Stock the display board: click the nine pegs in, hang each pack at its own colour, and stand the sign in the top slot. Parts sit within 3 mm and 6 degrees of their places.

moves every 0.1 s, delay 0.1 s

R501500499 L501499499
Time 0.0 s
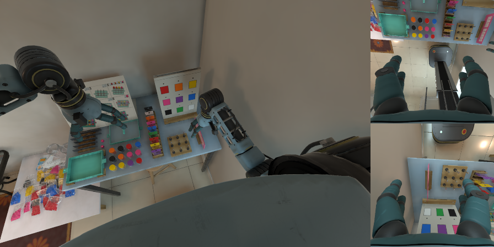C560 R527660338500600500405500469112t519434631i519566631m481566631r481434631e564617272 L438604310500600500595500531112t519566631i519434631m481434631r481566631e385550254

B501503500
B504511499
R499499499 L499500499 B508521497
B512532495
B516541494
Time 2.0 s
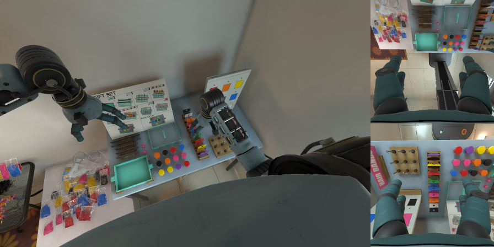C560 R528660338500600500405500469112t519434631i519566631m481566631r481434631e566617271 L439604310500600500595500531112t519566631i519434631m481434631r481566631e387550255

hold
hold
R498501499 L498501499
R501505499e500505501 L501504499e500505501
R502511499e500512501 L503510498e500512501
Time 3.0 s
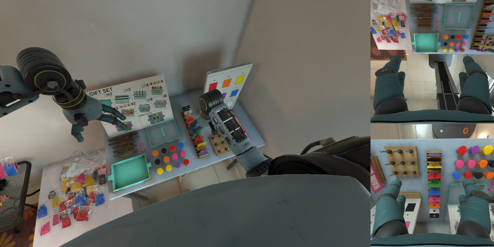C560 R527662338500600500405500469112t519434631i519566631m481566631r481434631e564616272 L438605310500600500595500531112t519566631i519434631m481434631r481566631e385549255

R501525499e500526501 L501526498e500527500
R501525499e499526501 L501525498e500527500
R501525499e499526501 L501525499e500526501
R501525499e499526501 L501525499e500526501
R500525500e500526501 L501525499e500526501
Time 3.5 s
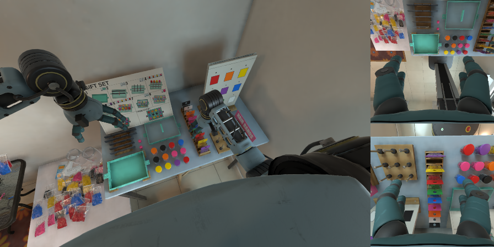C560 R527662338500600500405500469112t519434631i519566631m481566631r481434631e564616272 L438605310500600500595500531112t519566631i519434631m481434631r481566631e385549255

R500526499e500526501 L500525499e500526501
R500526499e500526501 L500525499e500526501
R501525499e499526501 L500525499e500526501
R501525499e499526501 L501525499e500526501
R501524499e499526501 L501524499e500526501
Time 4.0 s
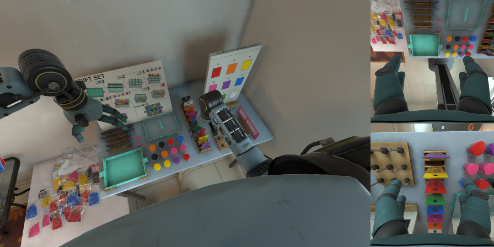C560 R527662338500600500405500469112t519434631i519566631m481566631r481434631e565616272 L438605310500600500595500531112t519566631i519434631m481434631r481566631e385549254

R501521499e499526502 L501521499e500525501
R500515500e499521502 L501515499e500520501
hold
hold
R501500499
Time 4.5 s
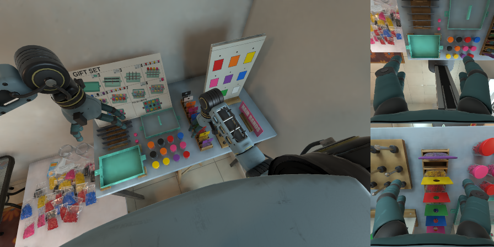C560 R527660338500600500405500469112t519434631i519566631m481566631r481434631e564617272 L438603310500600500595500531112t519566631i519434631m481434631r481566631e385550254

hold
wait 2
R502493501502499500500t500512500i500488500m500488500r500512500
R504484504505498499500
R509471510510498498500t500511499i500489499m500489499r500511499
R516461516515498496500t500510499i500490499m500490499r500510499
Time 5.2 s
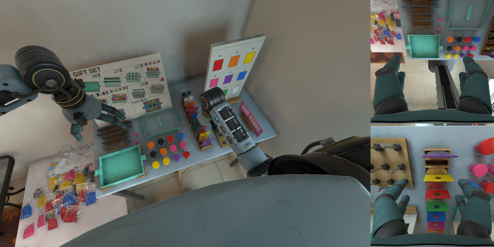C560 R528657339501600504406502467094t519445631i519556632m481556632r481444632e565617272 L438604310500600500595500531112t519566631i519434631m481434631r481566631e385550255

R527458522521500493500t500512500i500489500m500489500r500511500
R537462527525503491500t500513500i500488500m500488500r500512500
R547474531529506491500t500513500i500488500m500488500r500512500e531496487
R553487533531509494500t500512500i500488500m500488500r500512500
R556500531530510500500t500512500i500488500m500488500r500512500
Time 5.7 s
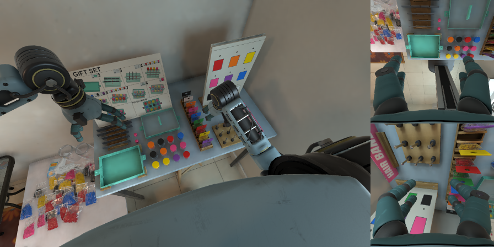C560 R543642351512592537406522475060t519464631i519540631m481540631r481460631e575615271 L438604310500600500595500531112t519566631i519434631m481434631r481566631e385550255

R556508527528511508500t500512500i500488500m500488500r500512500
R552510520521510517500t500512500i500488500m500488500r500512500
R546509514513508524500t500511500i500488500m500488500r500512500
R536504509502505527500t500505500i500488500m500488500r500512500
R525499507491503527500t500504500i500494500m500494500r500506500
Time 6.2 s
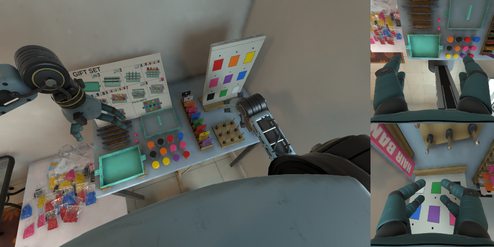C560 R564644362503578562400508495025t519482631i519522631m481522631r481478631e587611257 L438603310500600500595500531112t519566631i519434631m481434631r481566631e385550255

R511496504480500522500t500501500i500499500m500499500r500501500
R502497501472499515500t500508497i500490496m500490496r500510496
R498501498467500507500t500501500i500498500m500498500r500502500
R499507495466504499500t500505498i500490497m500490497r500510497
R501514493468509492500t500497501i500502501m500502501r500498501
